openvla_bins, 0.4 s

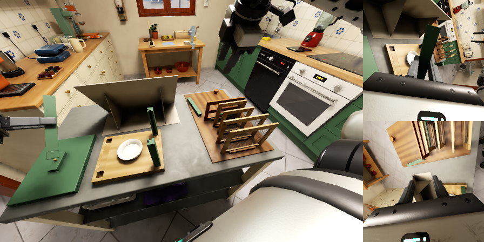R 135 -181 379, -6 38 92, 15 92 -37, 46. L -371 4 341, 67 -5 74, 72 -22 -66, 23. Base. Head -26 45. Camera 506, 0 -70 -71

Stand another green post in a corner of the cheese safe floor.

128 128 128 128 128 128 107 151 158 143 196 177 167 0 128 128 128 128 128
